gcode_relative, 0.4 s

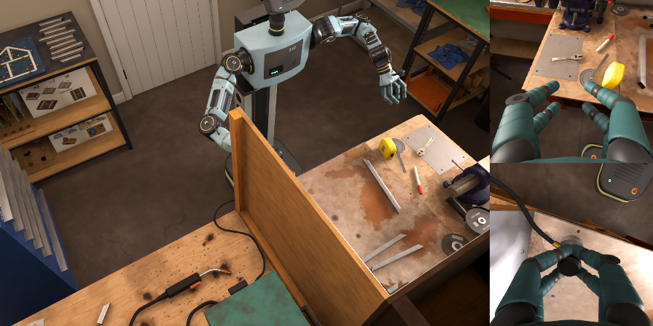R 535 -333 90, 0 0 -100, -32 95 0, 0, tips 20 -5 127, 19 5 129, -19 11 129, -19 -16 131. L 466 387 166, 70 11 -70, 15 -99 0, 34, tips 19 25 131, 19 -25 131, -19 -25 131, -19 25 131. Base. Camera 1209 -817 1454, -50 28 -82, 51 86 -2

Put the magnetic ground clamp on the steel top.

T1 G91 G1 X14.1 Y-0.7 Z-18.4 A0.4 B0.0 C-3.3 S0.0
T2 G91 G1 X0.2 Y0.3 Z-0.2 A0.0 B0.0 C0.0 S33.9
